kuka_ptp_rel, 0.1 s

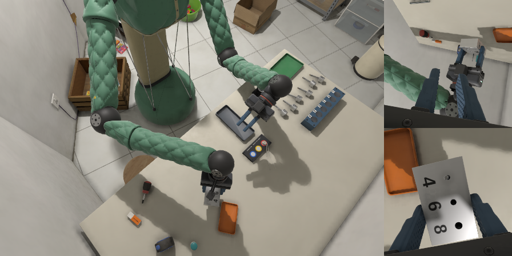R joints 56 36 -47 80 -136 101 73, 949 -359 91, 17 -19 -97, -72 -69 1, 60. L joints 37 -3 -16 92 63 -89 -46, 840 -124 203, 7 -89 -46, 100 7 0, 24. Torso joints 681. Camera 1011 -533 1021, -32 27 -91, 62 78 1

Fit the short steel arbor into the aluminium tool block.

R: PTP_REL {A1 0.04, A2 -0.22, A3 -0.02, A4 -0.56, A5 -0.40, A6 -0.07, A7 1.18}
R: GRIP(49.6)
L: PTP_REL {A1 -0.06, A2 0.01, A3 0.00, A4 0.01, A5 -0.01, A6 0.03, A7 -0.05}
SET_torso({t1 0.9})
